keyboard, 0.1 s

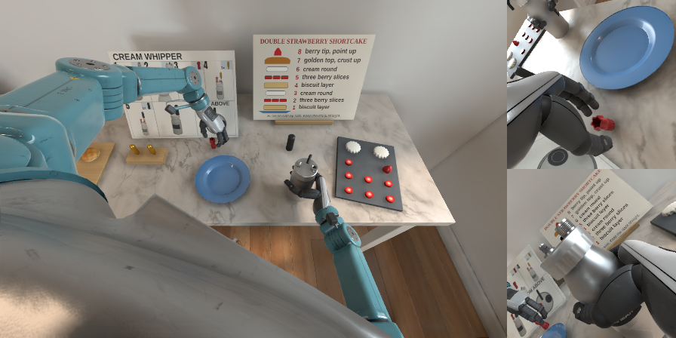R 118 553 333, -85 4 52, 52 0 85, 34, tips 15 20 122, 21 74 123, 4 64 123. L -151 590 514, -19 98 10, -87 -21 45, 44, tips 15 -17 125, 23 -76 126, 6 -74 125. Base. Head 30 57. Camera 637, 0 84 54, 100 0 0

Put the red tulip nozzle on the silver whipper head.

R> x15 L> x9 thumb 0 -1 0 index 0 1 0 middle 0 1 0
